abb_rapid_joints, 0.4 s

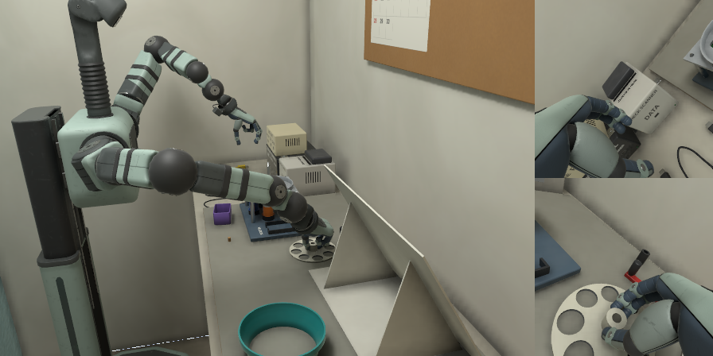R joints 111 57 47 89 21 -15 -56, 567 -271 35, -9 36 -93, 97 26 1, 16, tips 12 24 104, 20 53 105, 5 52 105, -9 34 52. L joints 152 38 46 126 57 0 -9, 469 189 196, 1 1 -100, -100 0 -1, 45, tips 12 -11 105, 20 -68 105, 6 -68 105, -9 -34 55. Torso joints 712. Base. Camera 288 -1310 620, 15 93 -35, 98 -18 -5
T_ROB_R: MoveAbsJ [110.6,56.7,47.5,88.9,21.4,-15.5,-56.5], vmax, fine, tool0;
T_ROB_R: g_MoveTo 16.4;
T_ROB_R: Set_thumb [12.3,23.7,104.0];
T_ROB_R: Set_index [20.2,53.0,104.9];
T_ROB_R: Set_middle [5.1,52.5,104.6];
T_ROB_R: Set_ring [-8.6,33.8,52.0];
T_ROB_L: MoveAbsJ [151.7,37.8,46.1,126.0,56.6,0.3,-9.5], vmax, fine, tool0;
T_ROB_L: g_MoveTo 44.8;
T_ROB_L: Set_thumb [12.2,-10.5,104.8];
T_ROB_L: Set_index [19.8,-68.0,105.2];
T_ROB_L: Set_middle [5.8,-67.7,105.2];
T_ROB_L: Set_ring [-8.5,-33.8,55.1];
Set_torso [711.8];
Set_base [0.0,0.0,0.0];

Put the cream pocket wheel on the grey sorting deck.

T_ROB_R: MoveAbsJ [117.6,57.4,47.4,90.6,26.7,-17.7,-54.8], vmax, fine, tool0;
T_ROB_R: g_MoveTo 1.6;
T_ROB_R: Set_thumb [14.3,34.9,101.0];
T_ROB_R: Set_index [19.1,46.0,103.0];
T_ROB_R: Set_middle [5.1,47.7,102.9];
T_ROB_R: Set_ring [-8.6,34.8,48.7];
T_ROB_L: g_MoveTo 45.1;
T_ROB_L: Set_thumb [12.3,-10.6,104.8];
T_ROB_L: Set_index [19.8,-67.7,105.3];
T_ROB_L: Set_middle [5.7,-67.7,105.1];
T_ROB_L: Set_ring [-8.5,-33.7,55.0];
Set_base [0.0,0.1,0.0];
